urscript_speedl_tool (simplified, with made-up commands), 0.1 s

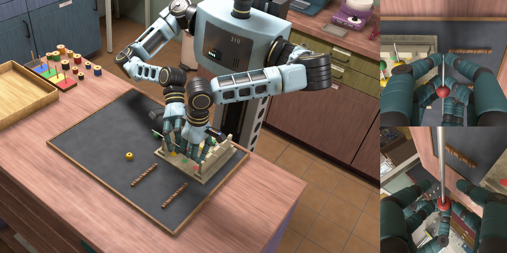R 33 812 804, 15 56 -81, 43 71 56, 32, tips 19 -24 131, 19 24 131, -19 20 129, -19 -21 129. L 80 806 768, 4 100 -3, -61 0 -79, 0, tips 19 8 131, 19 -8 131, -19 -8 131, -19 8 131. Base. Camera 949, 5 67 74, 100 -8 0

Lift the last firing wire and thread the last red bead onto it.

right: speedl(in_tool([0.055, -0.002, -0.122, 0.00, 0.00, 0.00]), a=5)
right: rq_move(181)
right: set_thumb([0.000, 0.000, 0.000])
right: set_index([0.000, 0.000, 0.000])
right: set_middle([0.000, 0.000, 0.000])
right: set_ring([0.000, 0.000, 0.000])
left: speedl(in_tool([0.000, 0.000, 0.000, 0.00, 0.00, 0.00]), a=5)
left: rq_move(255)
left: set_thumb([0.000, 0.000, 0.000])
left: set_index([0.000, 0.000, 0.000])
left: set_middle([0.000, 0.000, 0.000])
left: set_ring([0.000, 0.000, 0.000])
set_base([0.000, 0.000, 0.00])
